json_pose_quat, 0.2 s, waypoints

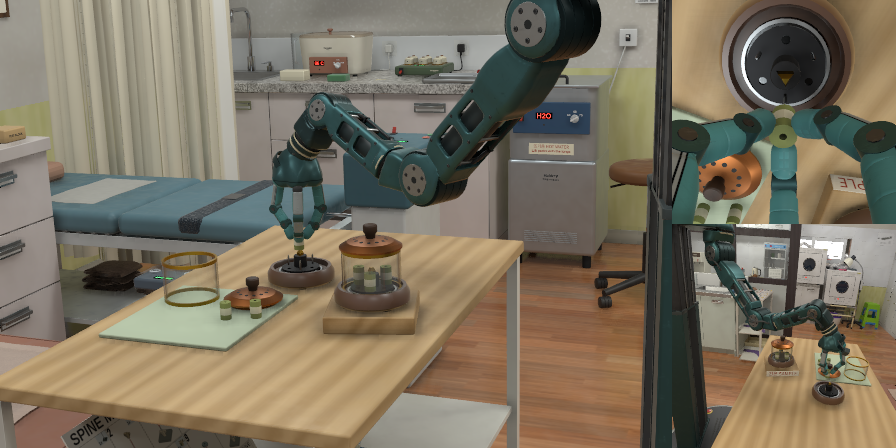R 539 -319 903, 3 -1 -100, -95 30 -3, 14, tips 0 -16 152, 13 7 152, -13 8 152. Base. Camera 86 1529 1385, 20 -95 -24, -98 -19 -4
{"arm": {"position": [0.539, -0.319, 0.903], "rotation": [0.009, -0.592, 0.806, -0.011], "gripper": 0.014, "thumb": [0.000, -0.016, 0.152], "index": [0.013, 0.007, 0.152], "middle": [-0.013, 0.008, 0.152]}, "base": [0.000, 0.000, 0.000]}

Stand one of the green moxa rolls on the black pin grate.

{"arm": {"position": [0.539, -0.319, 0.898], "gripper": 0.000, "thumb": [0.000, -0.008, 0.149], "index": [0.003, 0.002, 0.147], "middle": [-0.003, 0.001, 0.147]}}
